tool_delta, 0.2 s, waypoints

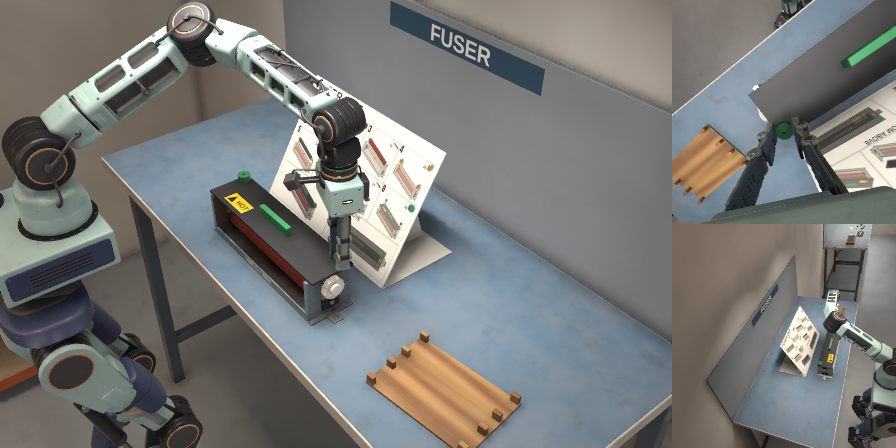R -10 885 1064, -1 100 0, -29 0 96, 26. Base. Camera 1013, -1 61 79, 100 2 0

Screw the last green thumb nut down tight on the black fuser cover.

R499497500501499506492 B500500500
